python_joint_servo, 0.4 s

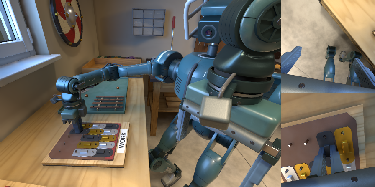R joints 80 35 -72 75 -101 99 75, 557 -221 36, 0 0 -100, -59 -80 0, 11. L joints 143 47 -120 99 -55 97 -135, 415 243 250, 0 0 -100, 0 -100 0, 110. Torso joints 242. Base. Camera 613 307 455, -52 -72 -46, -82 58 2
right.servo_j([1.399, 0.605, -1.260, 1.312, -1.759, 1.736, 1.306])
right.gripper.move(0.011)
left.servo_j([2.496, 0.812, -2.089, 1.728, -0.953, 1.687, -2.353])
left.gripper.move(0.110)
torso.move(0.242)
base.move(0.000, 0.000, 0.000)

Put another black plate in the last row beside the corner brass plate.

right.servo_j([1.399, 0.600, -1.262, 1.302, -1.756, 1.741, 1.302])
right.gripper.move(0.026)
